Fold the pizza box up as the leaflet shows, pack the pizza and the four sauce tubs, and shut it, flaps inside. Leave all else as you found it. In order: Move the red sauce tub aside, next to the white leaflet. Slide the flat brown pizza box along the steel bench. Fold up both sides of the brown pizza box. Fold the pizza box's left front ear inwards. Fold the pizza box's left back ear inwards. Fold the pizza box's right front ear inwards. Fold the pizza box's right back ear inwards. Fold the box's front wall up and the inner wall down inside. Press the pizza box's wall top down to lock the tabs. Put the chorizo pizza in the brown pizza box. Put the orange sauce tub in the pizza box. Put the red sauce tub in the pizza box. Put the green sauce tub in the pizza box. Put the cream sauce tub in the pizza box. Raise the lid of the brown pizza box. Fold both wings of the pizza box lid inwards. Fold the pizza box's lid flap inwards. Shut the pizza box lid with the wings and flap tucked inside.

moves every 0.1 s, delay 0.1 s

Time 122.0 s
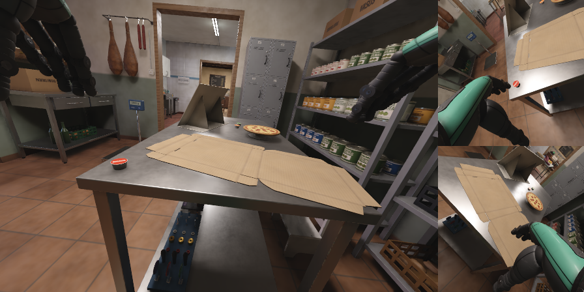C521 R560503296500600501481499598096t515488623i521606624m504606625r487607622l472604602e618519255 L452505296500600500518500402096t515512623i521394624m504394625r487393622l472396602e397502233 E487494

hold
Lm500502500
Li498500500m500519499r500511501l500502501
Li496500500m500544485r500542494l502524507
Li495500500m501555462r502563467l506554496
Lm502540457r503550448l507560468
Li498500500m502517470l505538455
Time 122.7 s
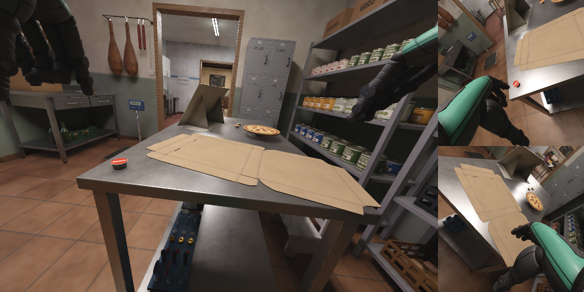C521 R560503296500600501481499598096t515488623i521606624m504606625r487607622l472604602e618519255 L452505296500600500518500402075t515512623i517395624m505448599r488450602l476439605e397502233 E487494

Lm501504488l501511465
Lm500501494l500500486
Li500501500m500500495r500499495l500499494
L497507511502507505500t500494501i500506501
L492519527504518512500t500489501i500511501
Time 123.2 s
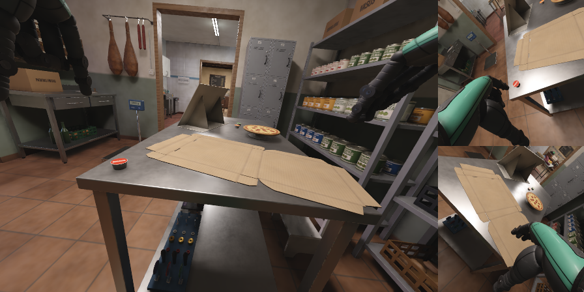C521 R560503296500600501481499598096t515488623i521606624m504606625r487607622l472604602e618519255 L452505296500600500518500402071t515512623i515396624m506457575r490460568l478462561e397502233 E487494

R500500500 L487530541506527517500t500488501
L485533545506530518500t500494500i500507500
L485533545507530519500t500497500i500502500e491520504
L485532544507530519500t500494501i500507501m500500499r500500499l500499499
L485532544508530519500t500497500i500502500m500499500r499500500
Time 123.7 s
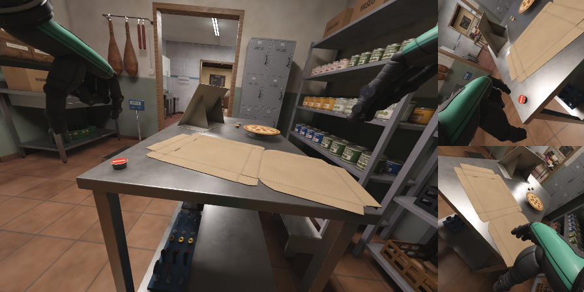C521 R560503296500600501481499598096t515488623i521606624m504606625r487607622l472604602e618519254 L445519316474595516471508405052t515499624i516408625m506457574r490460566l479461560e393511236 E487494

L484533544508530519500m500500501r499500500
L484534545508530519500m500500501r500500501l501500501
L484534544507530519500
L487526533506523514500e499514506
L493513517504512507500
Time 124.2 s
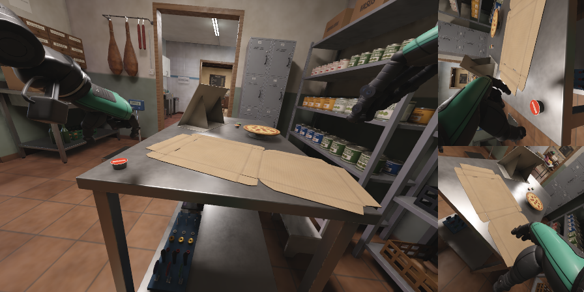C521 R560503296500600501481499598096t515488623i521606624m504606625r487607622l472604602e618519254 L437535339461581543427501432048t515497624i515410625m506456575r490460567l479461560e391522240 E487494

Lr500500499
hold
hold
L499515499t500496500i500505500
L498529498t500495500i500507500
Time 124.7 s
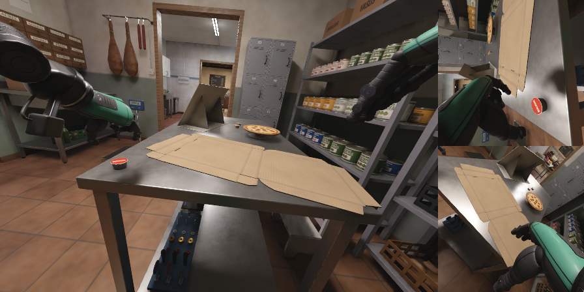C521 R560503296500600501481499598096t515488623i521606624m504606625r487607622l472604602e618519255 L436537342461579548423500436048t515497624i516410625m506456575r490460566l479461560e391523240 E487494

L498531498t500495500
L499521499m500500499
L500516500t500493500i500507500m500500498r500500499l500500498
L501514500t500499500i500502500m500500499r500501500l500500499
L501510500i500499500m500500501r500500501
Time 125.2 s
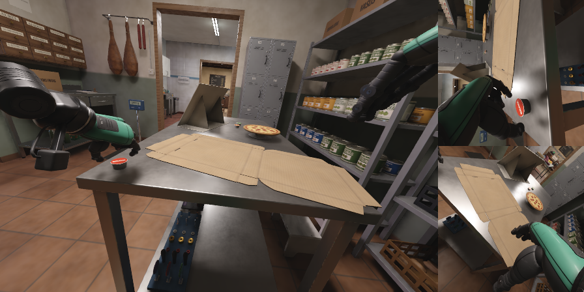C521 R560503296500600501481499598096t515488623i521606624m504606625r487607622l472604602e618519255 L435549341461579548423500436035t515489624i516420625m506456573r490460566l479461559e388528238 E487494

Lt500502500m500500501r500500501l500500501
hold
hold
hold
L498503501t500497500i500503500
L497507503t500491500i500509500
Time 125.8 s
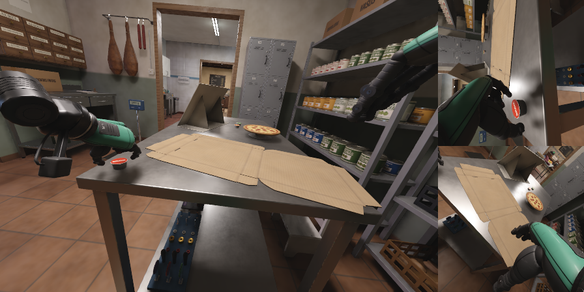C521 R560503296500600501481499598096t515488623i521606624m504606625r487607622l472604602e618519254 L436551341461579548423500436038t515490624i515417625m506456574r490460566l479461560e388529238 E487494

L497507503t500488500i500512500
Lt500489500i500512500
Lt500490500i500510500
Lt500502500i499500500
Lt500497499i500504499m500500499r500500499l500500499
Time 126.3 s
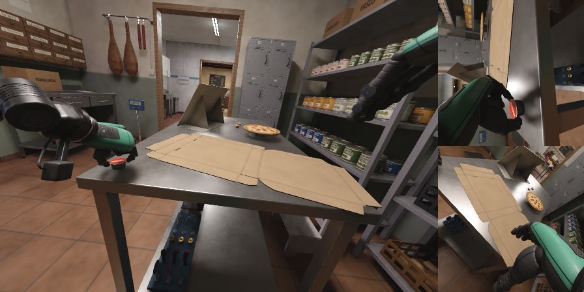C521 R560503296500600501481499598096t515488623i521606624m504606625r487607622l472604602e618519254 L435553342461579548423500436021t515479625i515429626m506456574r490460566l479461560e388530238 E487494

Lt500492498i501509498m500500497r500500497l500500497
Lt501488497i502511497l501500497
Lm500500497r500500497
Lt501487497i501513497m500500497r500500497l501499498
Lt501487498m500500497r500500497l500500498
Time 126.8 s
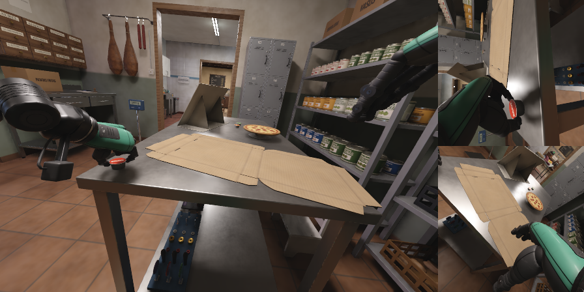C521 R560503296500600501481499598096t515488623i521606624m504606625r487607622l472604602e618519254 L435553342461579548423500436020t515478624i516431625m506456571r490460563l479461557e388530238 E487494

L500497499m500500497r500500497l500500498
L500488499m500500497r500500497l500500498e502493501
L500478500e503489501
L501472500m500500497r500499497l500499498
L501473499
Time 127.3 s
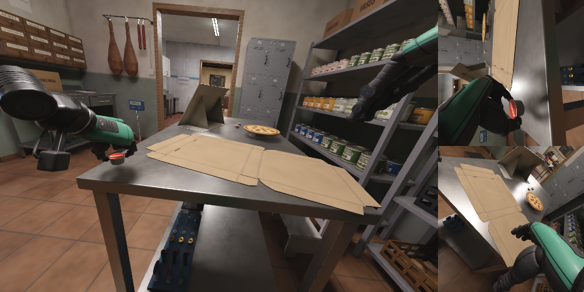C521 R560503296500600501481499598096t515488623i521606624m504606625r487607622l472604602e618520255 L435548342461579548423500436019t515478624i515431625m506456566r490460559l479460553e388528238 E487494

L500482499
Lm500499498r499499499l500499499
hold
L500499500
Lr500498499
hold
R498500500499499501500
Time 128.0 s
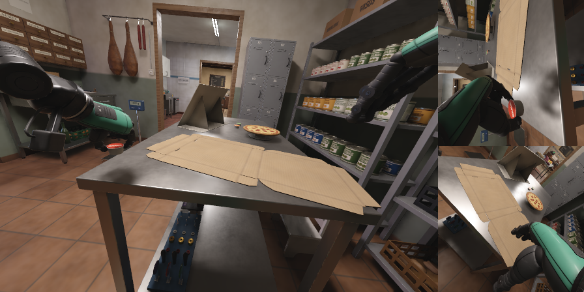C521 R560503296500600501481499598096t515488623i521606624m504606625r487607622l472604602e618520254 L435542342461579548423500436019t515478624i515431625m506455563r490458556l478458551e389526239 E487494

R494502500498498503500
R490504500497497506500
R486505499496497509500
R483505498494496512500
R478505497492495515500
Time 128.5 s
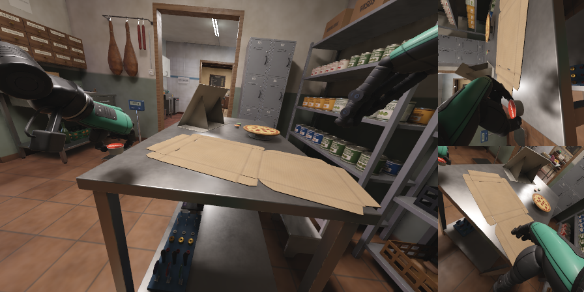C521 R556505296491600496477502597096t515488623i521606624m504606625r487607622l472604602e618521255 L435542342461579548423500436019t515478624i515431625m506455563r490457556l478458551e389526239 E487494

R475505496490494518500
R472503494488494521500
R471500492485495524500
R470496490482495527500e502514503
R470490488479496530500
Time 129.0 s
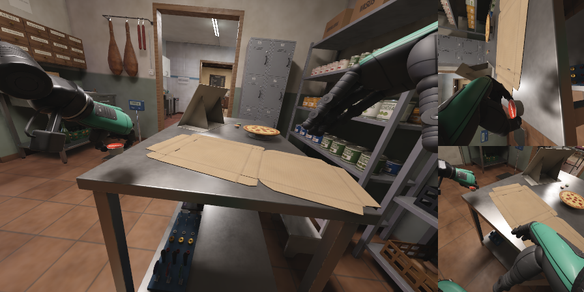C521 R541506292460588474465511593096t515488623i521606624m504606625r487607622l472604602e619525255 L435542342461579548423500436019t515478624i515431625m506455563r490457556l478458551e389526239 E487494

R472484489475497532500
R475475490471499534500
R480468494466500536500
R488460500462501537500e505515495
R497455509458502538500e504517495
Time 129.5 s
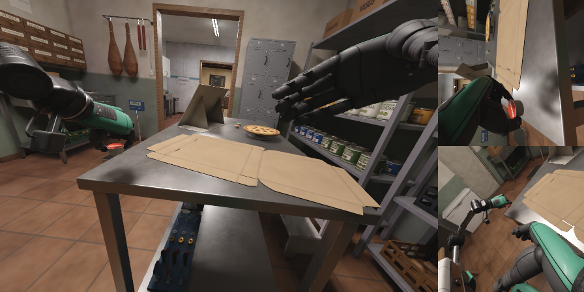C521 R527493287425533442450529582096t515488623i521606624m504606625r487607622l472604602e621531254 L435542342461579548423500436019t515478624i515431625m506455563r490457556l478458551e389526239 E487494

R506452520454504539500e504516494 Lt500487497e501498499
R516452532451504539500e506514490
R525457538451503538500e506510488 L501497499500500500500
R530467538455502535500e507509485
R528477532463501530500e507506485
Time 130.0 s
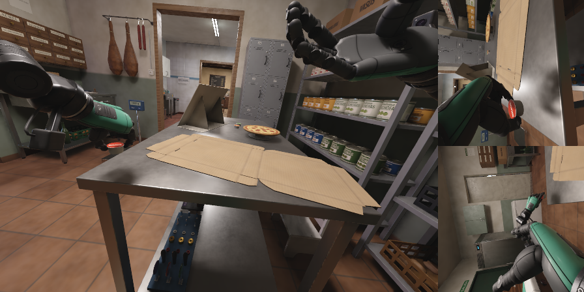C521 R534467300433439458427543554096t515488623i521606624m504606625r487607622l472604602e623538252 L435541342461579548423500436019t515478624i515431625m506455563r490457556l478458551e389525239 E487494

R523484519473501525500
R516489507481501521500
R509493502485502517500
R504499502485503513500 L500499499
R499506504483504510500
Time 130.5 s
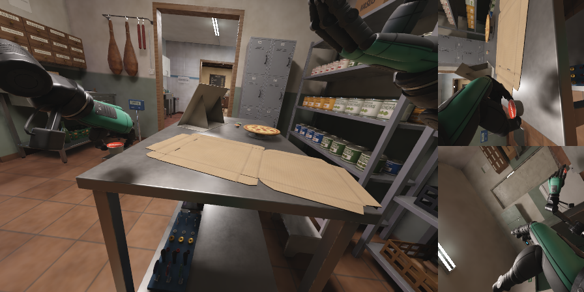C521 R544459308463408490413530540096t515488623i521606624m504606625r487607622l472604602e626539243 L435541342461579548423500436019t515478624i515431625m506455563r490457556l478458551e390525239 E487494

R495513508480505507500e504490481
R492520514475504505500e504487483 Le499498499
R493528522467502504500e502488485
R496539533454499506500e501489489
R501551540441497511500e501492492
